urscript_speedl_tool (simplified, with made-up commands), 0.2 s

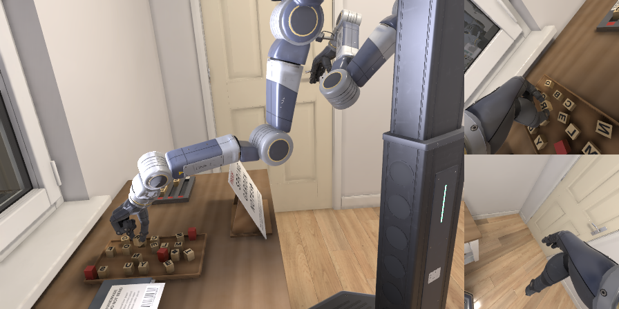R 328 216 1304, 0 100 0, -46 0 89, 96, tips 15 -12 123, 21 106 124, 4 106 125, -13 107 122, -28 104 102. L -306 489 768, 0 100 0, 92 -1 -39, 6, tips 15 -31 124, 16 -62 125, 7 -44 67, -9 -41 59, -21 -40 53. Base. Camera 550, -4 34 94, 99 10 0

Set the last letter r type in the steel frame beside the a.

right: speedl(in_tool([0.000, 0.000, 0.000, 0.00, 0.00, 0.00]), a=5)
right: rq_move(0)
right: set_thumb([0.000, 0.000, 0.000])
right: set_index([0.000, 0.000, 0.000])
right: set_middle([0.000, 0.000, 0.000])
right: set_ring([0.000, 0.000, 0.000])
right: set_little([0.000, 0.000, 0.000])
left: speedl(in_tool([0.002, 0.004, -0.030, 0.02, -0.01, -1.54]), a=5)
left: rq_move(255)
left: set_thumb([0.000, 0.000, 0.000])
left: set_index([0.000, 0.000, 0.000])
left: set_middle([0.000, 0.000, -0.007])
left: set_ring([-0.005, -0.001, -0.003])
left: set_little([-0.001, -0.002, -0.006])
set_base([0.000, 0.000, 0.00])
